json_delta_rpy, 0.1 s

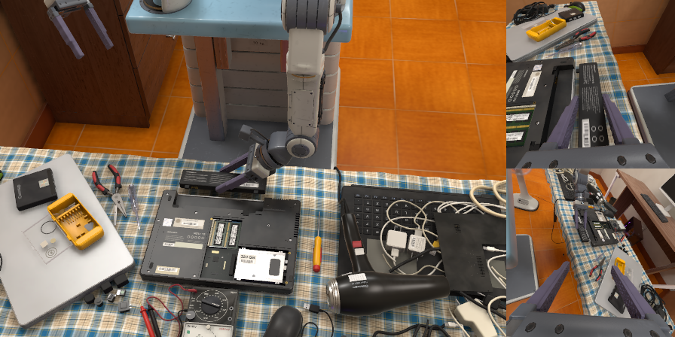R 473 -312 895, 53 54 -66, 85 -40 35, 80. L 637 -5 655, 0 -75 -66, -100 0 0, 45. Camera 1409 212 1655, -63 -12 -77, -13 99 -4

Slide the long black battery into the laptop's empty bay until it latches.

{"left": {"position": {"x": 0.1, "y": -0.4, "z": -0.3}, "grip": 0.43}}
